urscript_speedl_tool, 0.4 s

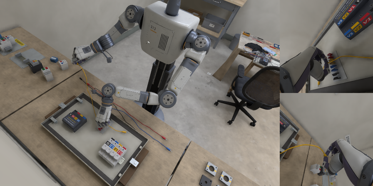R -280 681 755, -57 82 9, -64 -37 -67, 0, tips 18 36 107, 19 55 109, 6 45 62, -10 43 56, -22 42 51. L -78 891 479, 28 95 -15, 46 0 89, 0, tips 18 -38 106, 20 -49 107, 7 -45 62, -10 -43 56, -22 -42 51. Base. Camera 942, 11 76 64, 99 -14 0

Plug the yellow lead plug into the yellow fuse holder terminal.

speedl(in_tool([0.000, 0.000, 0.000, 0.00, 0.00, 0.00]), a=5) # right
rq_move(255) # right
set_thumb([0.000, 0.000, 0.000]) # right
set_index([0.000, 0.000, 0.000]) # right
set_middle([0.000, 0.000, 0.000]) # right
set_ring([0.000, 0.000, 0.000]) # right
set_little([0.000, 0.000, 0.000]) # right
speedl(in_tool([0.015, -0.004, -0.007, -0.04, 0.00, -0.09]), a=5) # left
rq_move(255) # left
set_thumb([0.000, 0.000, 0.000]) # left
set_index([0.000, 0.000, 0.000]) # left
set_middle([0.000, 0.000, 0.000]) # left
set_ring([0.000, 0.000, 0.000]) # left
set_little([0.000, 0.000, 0.000]) # left
set_base([0.000, 0.000, 0.000])
